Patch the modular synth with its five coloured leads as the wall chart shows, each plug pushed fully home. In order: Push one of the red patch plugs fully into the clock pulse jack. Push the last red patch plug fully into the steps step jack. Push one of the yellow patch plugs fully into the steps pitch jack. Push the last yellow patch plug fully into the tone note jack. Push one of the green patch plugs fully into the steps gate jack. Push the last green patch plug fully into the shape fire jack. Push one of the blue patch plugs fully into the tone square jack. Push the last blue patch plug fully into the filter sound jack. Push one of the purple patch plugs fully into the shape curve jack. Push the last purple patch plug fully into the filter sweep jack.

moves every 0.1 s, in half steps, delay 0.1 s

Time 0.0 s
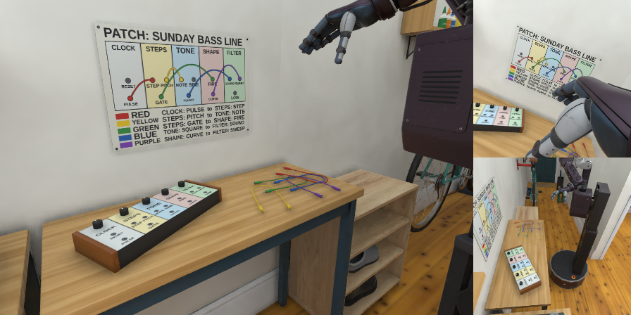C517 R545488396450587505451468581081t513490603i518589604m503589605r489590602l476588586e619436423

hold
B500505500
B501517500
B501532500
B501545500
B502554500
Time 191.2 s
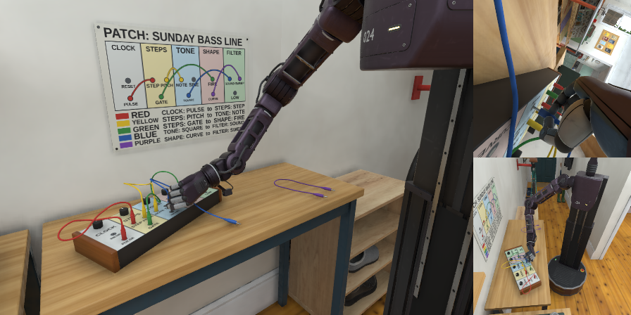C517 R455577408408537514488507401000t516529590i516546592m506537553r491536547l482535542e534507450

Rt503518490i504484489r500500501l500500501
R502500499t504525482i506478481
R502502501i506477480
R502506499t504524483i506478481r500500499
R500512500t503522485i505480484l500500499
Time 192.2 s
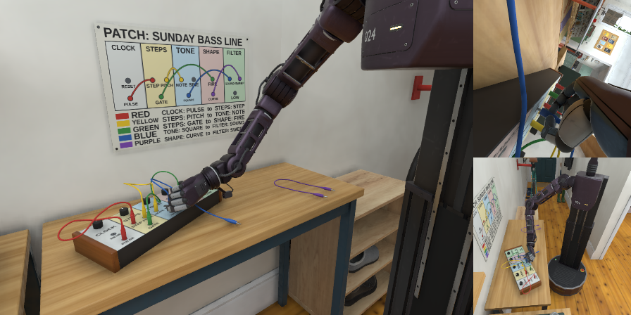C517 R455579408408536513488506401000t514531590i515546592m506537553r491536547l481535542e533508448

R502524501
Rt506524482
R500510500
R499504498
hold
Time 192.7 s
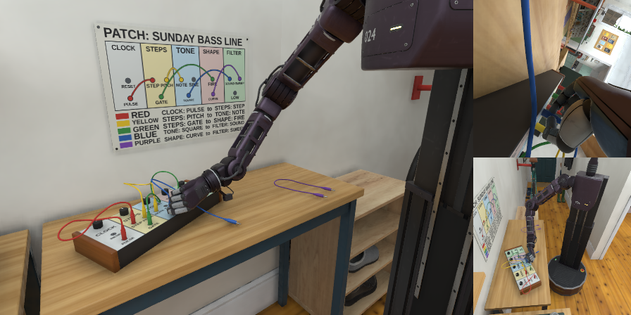C517 R455581409408536513488506401000t513531590i515546593m506537553r491536547l481535542e533509447

R499502498
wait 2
Rt505519487i505480485
Rt502507497i502492496
Rt500499500i500501500
Rt499497500i499503500
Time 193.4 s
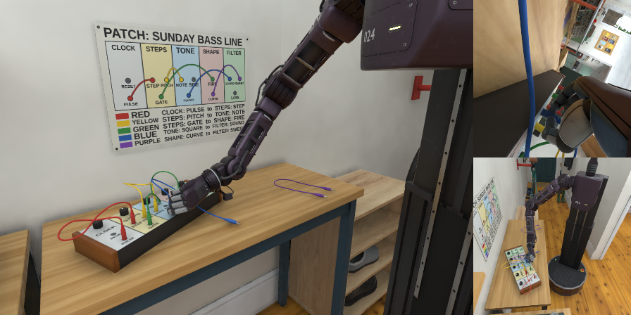C517 R456580408408536513488506401000t513530590i516547593m506537553r491536547l481535542e533509448

Rt500495500i499505500
Rt500490501i498510499m500499504r500499503l501498502
Rt501492500m500500505l501499504
Rt501497500i499504499m500500505r500498506
R505498496t501501500m499500505r500499503l500499505
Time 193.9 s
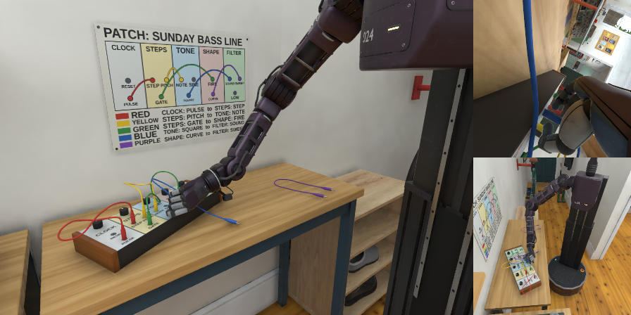C517 R455581409408537514488507401014t513521591i514557592m506537558r491534550l482534545e533509447

R517492495t501502500m499500504l500499503
R536484496m500500503r500500502l500500503
R568470497499500498500r500499502
R589454497498500494500m500500501r500500502
R588448507494502481500r500500502l501500501
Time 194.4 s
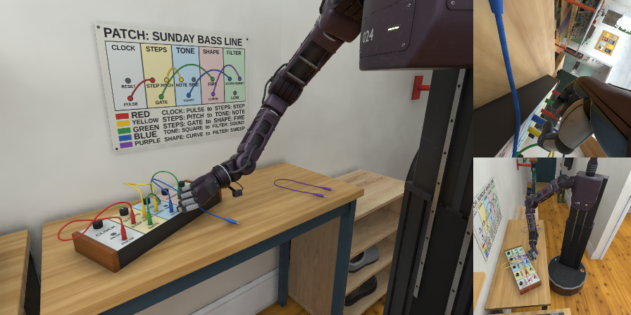C517 R465577408409538514488506401012t514523591i514556592m505537562r492533554l482533549e539507452

R572452518492504467500
R544466520489504457500
R522480517490504451500
R508490512489506449500
R505494511489506449500
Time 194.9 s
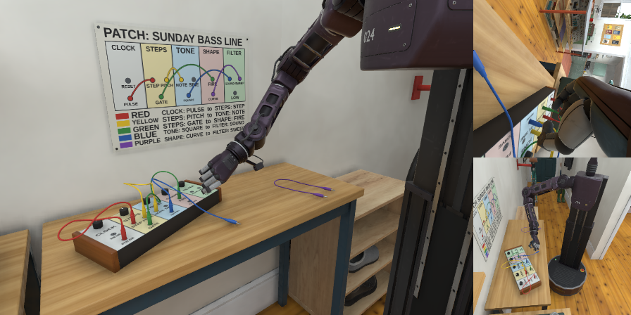C517 R479569413430570512485503401012t514523590i514556592m505537562r492534555l482533550e544490465

R505496509487510450500
R505500509487514450500
R507502508490516451500
R507504508490516451500
R507506508488518451500
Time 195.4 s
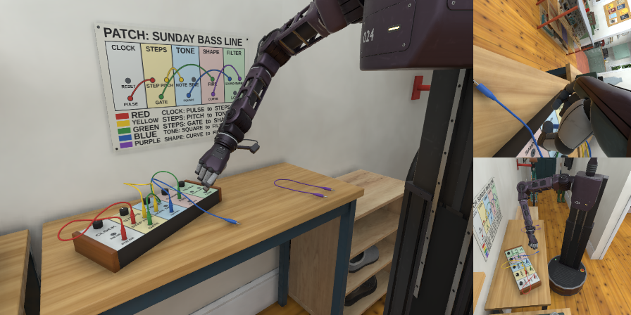C517 R482570415467594509475500403012t514523590i514556592m505537562r492534555l482533550e529476463

R509508508486520452500
R509508508484522455500
R510508505484522455500e469496480
R512512505483522455500e481512485
R514518504481522456500e490528486
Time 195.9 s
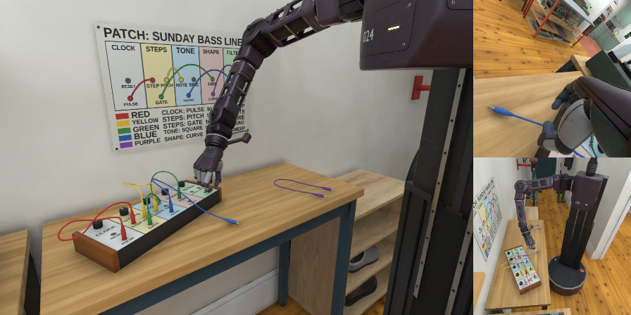C517 R485573417507600497457500409012t514523590i514556592m505537562r492534555l482533550e520473458

R513526502477522459500e498544486
R515532502478520463500e502554485
R518538499480516468500e505558482
R517538495484514475500
R515534494489510483500
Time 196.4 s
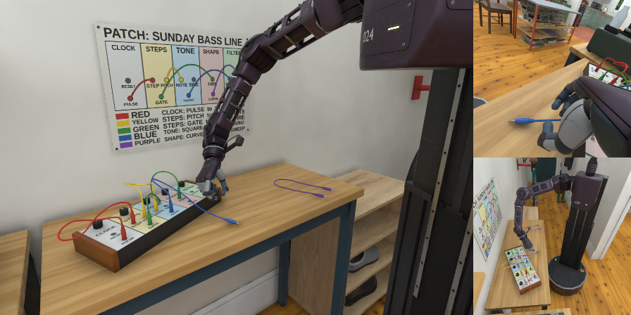C517 R490581416535591476444500417012t514523590i514556592m505537562r492534555l482533550e520486454

R511526495493504492500
R507514496497502497500
hold
hold
R503502495503490503500
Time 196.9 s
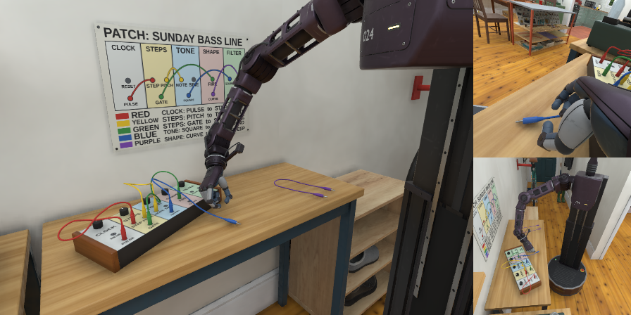C517 R491584416538588472441500419012t514523590i514556592m505537562r492534555l482533550e519490452

R503508491506480507500
R508514483508470512500
R510518478507462517500
R512524478507460517500
R513528480507462517500
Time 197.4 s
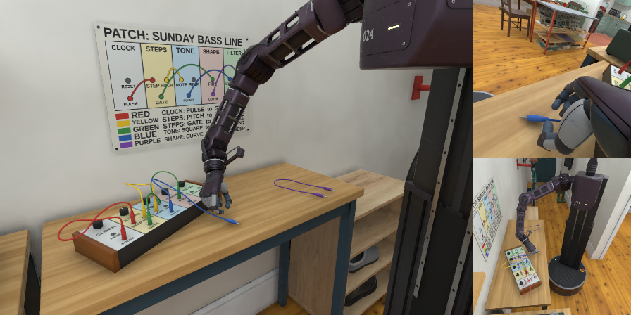C517 R493588412534593487465500406012t514523590i514556592m505537562r492534555l482533550e516492448

R512530484504470513500
R511530486503478510500
R508524493501488504500
R505514494
R503506497
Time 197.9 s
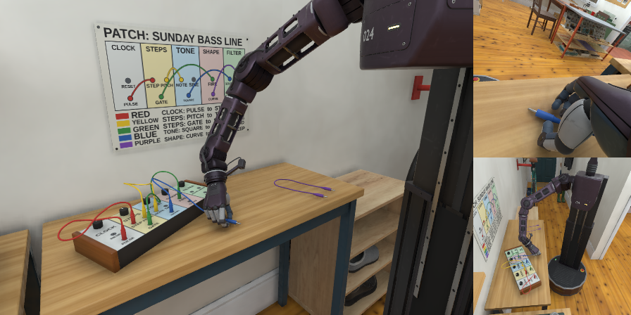C517 R495595410530595494481500402012t514523590i514556592m505537562r492534555l482533550e515496443

R501502498501500502500
hold
hold
hold
R500500500t500505500i500495500
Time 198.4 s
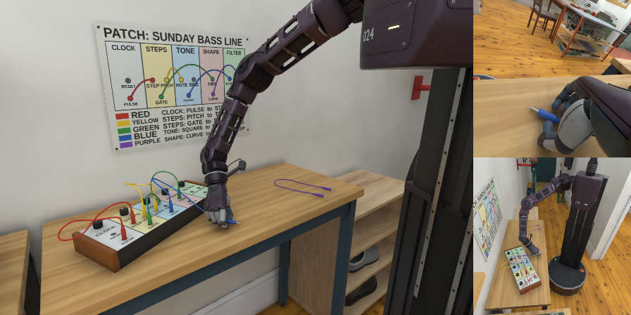C517 R495595410529596494481500402012t514523590i514556592m505537562r492534555l482533550e515497443

hold
Ri501495500
R501500498i501495500
Ri501495500
Rt500496500i500495500
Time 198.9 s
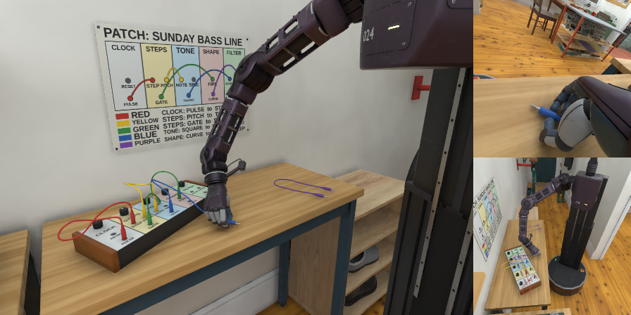C517 R495596410529596494481500402003t514528590i515550592m505537562r492534555l482533550e515497443

Ri500495500
Rt500501499i500497498
Rt501508497i501494496m500500498r500501498l500500498
Rt501512495i502491494m500500497r500500497
Rt501510496i502492496
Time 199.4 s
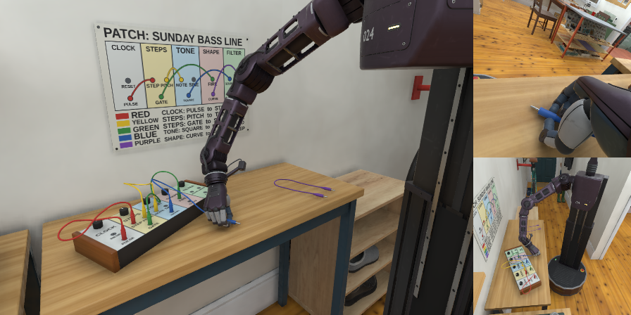C517 R495596410529596494481500402001t515528589i516545591m505537560r492534554l482533549e515497443

Rt501505499i501496499m500500497r500500498l501500498
Rr500500498
Rm500500497r500500498l501500498
Rt501506498i500495497r500500498l500500498
hold
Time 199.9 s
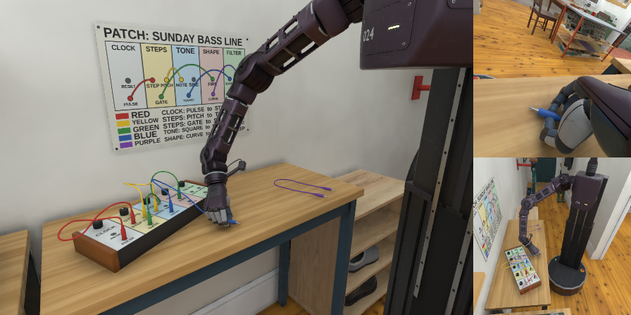C517 R495596410529596494481500402001t515528590i517545592m505537556r492534551l483533546e515497443

Rm500500498r500500498l500500498
hold
hold
R501494498m500501498r500501499l500501499
R501486498
R502472499
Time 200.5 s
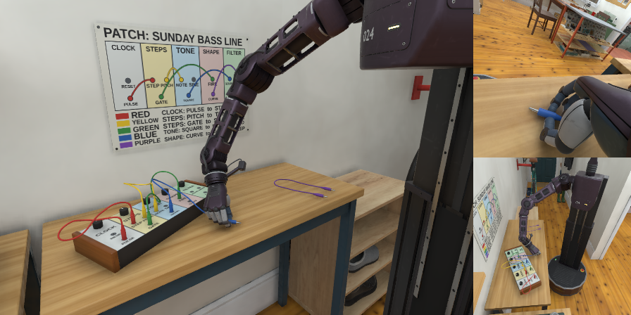C517 R495595410529596494481500402001t514528590i517545592m505537553r492534548l482534544e515496444

R502460499
R500446500r500501499l500501499
R501440498e506452534
R501448498t501507497i500493496e511462530
R501462498t501508497i500492496r499501499e510476520
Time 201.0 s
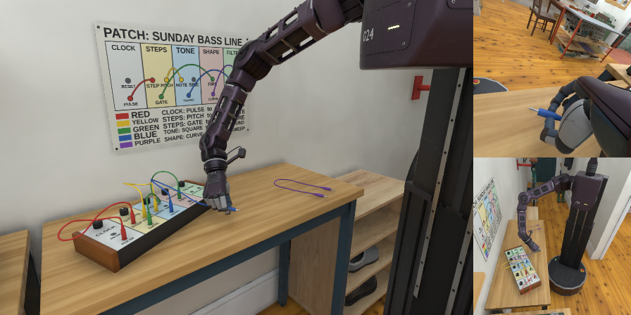C517 R495583410528596494481500402001t514528590i517545592m505538553r492535547l482535543e516485451

R501480498t501507497i500493496
Rt501506498i500495497
hold
hold
R499484502i501494497
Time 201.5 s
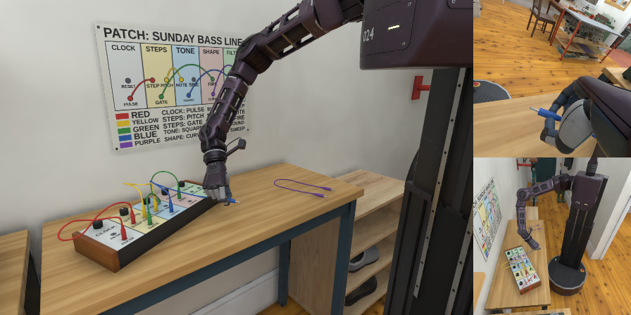C517 R495580410529596494481500402001t514528590i516545592m505538553r491536547l482535543e516484452

R497464505501500502500e512476519
R495434510502500508500e525454536
R492410515503500512500e541442548
R487396519502502514500e555442551
R483392522503502516500t501507497i502493496e562448546
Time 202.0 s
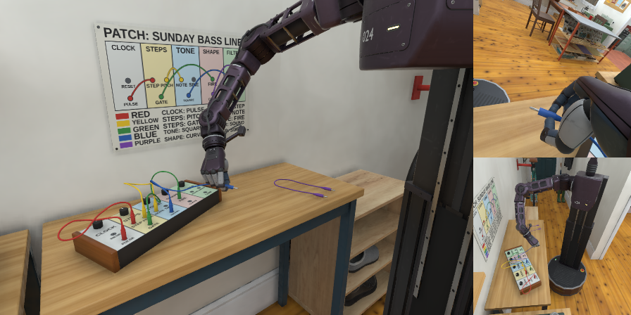C517 R493565413523597496481500402001t514528590i516545592m505538553r491536547l482535543e524472461

R475394528504502520500t501508496i502491495
R470400532505502524500t501510496i502491494
R459408537507502529500t502511495i501490493
R452420543507504531500i502489493
R444438550508508533500
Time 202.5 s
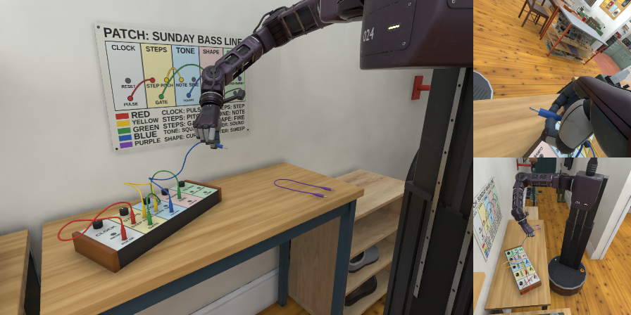C517 R484540422501600500479500402000t513529590i516545592m505538553r491536547l482535543e539463469

R435454557508512533500t502510496i502491495
R427478563509516529500t501509496i501492495
R428502565510520526500t501508497i501493496
R437522556511522530500t502506497i501494496
R449536546515522535500t503507497i500493496
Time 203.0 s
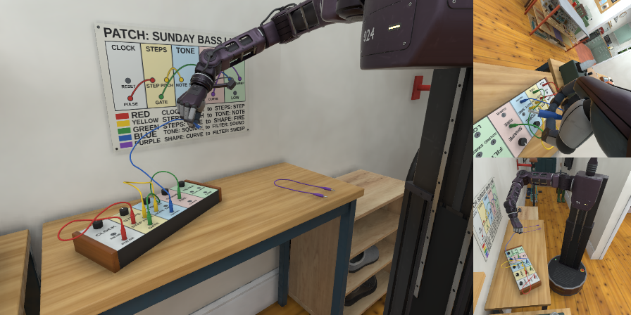C517 R466534438476597509466500406000t512529590i517545592m505538553r491536547l482535543e541463470

R471544529518516540500t502509496i501492495
R486546515521512544500t502510496i501491494
R499546498522506546500t503511495i501490493e494500500
R505546490522502548500t503511495i502489493
R509548489522502548500
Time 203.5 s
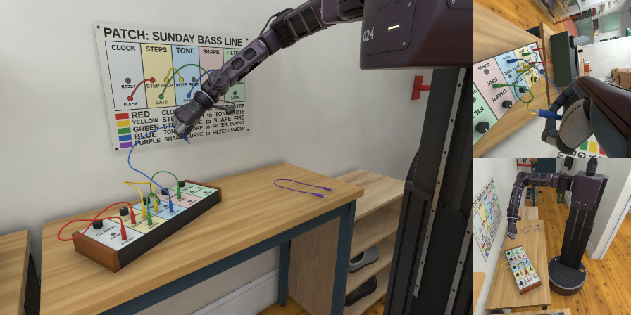C517 R460544444446580527456500410000t513529590i516545592m505538553r491536547l482535543e539464469

R513558488524502545500e475540487
R515568487523502543500e467562479
R517578487520502540500e466582470
R514576485515502529500e474582468
R513568488510500518500e485574471
